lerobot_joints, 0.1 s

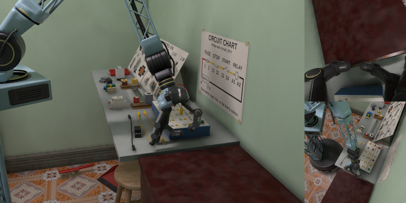R joints 25 40 -15 120 -89 15 -78, 517 -480 71, 4 -53 -85, -62 65 -44, 20, tips 0 -23 158, 30 125 157, 0 21 160, -30 125 157. Torso joints 567. Camera -226 -1225 565, 58 74 -34, 79 -62 0
{"j1.pos": 24.6, "j2.pos": 39.9, "j3.pos": -14.6, "j4.pos": 119.6, "j5.pos": -88.6, "j6.pos": 15.2, "j7.pos": -77.8, "grip.pos": 13, "thumb_x.pos": 0.0, "thumb_y.pos": -22.7, "thumb_z.pos": 157.7, "index_x.pos": 30.3, "index_y.pos": 124.5, "index_z.pos": 156.8, "middle_x.pos": 0.0, "middle_y.pos": 20.6, "middle_z.pos": 160.1, "ring_x.pos": -30.3, "ring_y.pos": 124.7, "ring_z.pos": 156.6, "t1.pos": 567.1}

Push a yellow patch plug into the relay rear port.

{"j1.pos": 24.3, "j2.pos": 40.3, "j3.pos": -15.1, "j4.pos": 119.9, "j5.pos": -91.0, "j6.pos": 14.9, "j7.pos": -75.1, "grip.pos": 13, "thumb_x.pos": 0.0, "thumb_y.pos": -22.6, "thumb_z.pos": 157.8, "index_x.pos": 30.3, "index_y.pos": 124.0, "index_z.pos": 157.3, "middle_x.pos": 0.0, "middle_y.pos": 21.0, "middle_z.pos": 159.9, "ring_x.pos": -30.3, "ring_y.pos": 124.7, "ring_z.pos": 156.5, "t1.pos": 567.1}
